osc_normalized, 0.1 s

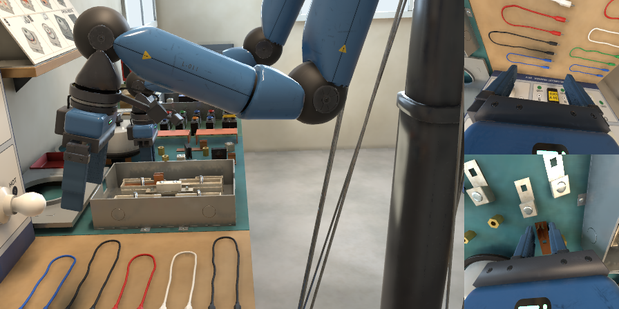R 531 -224 28, 0 0 -100, -1 100 0, 31. L 526 305 203, 24 5 -97, -1 100 5, 94. Base. Camera 303 926 475, 0 -94 -35, -100 1 -3

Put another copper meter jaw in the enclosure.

[0.000, 0.000, 0.000, 0.000, 0.000, 0.000, 1.00, 0.000, 0.000, 0.000, 0.000, 0.000, 0.000, -1.00, 0.000, 0.000, 0.000]
